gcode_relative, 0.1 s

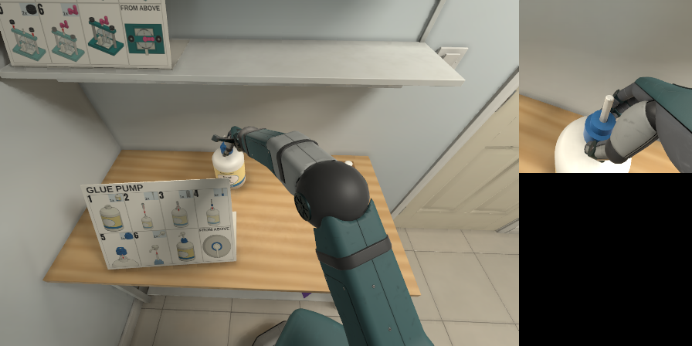R 445 660 189, -16 46 -87, 89 45 8, 40, tips 15 18 124, 22 73 125, 4 73 125. Base. Head 34 50. Camera 4 216 779, 53 36 -77, 56 -83 0

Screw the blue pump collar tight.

G91 G1 X0.4 Y-0.9 Z-0.1 A5.5 B2.4 C-3.4 S25.6
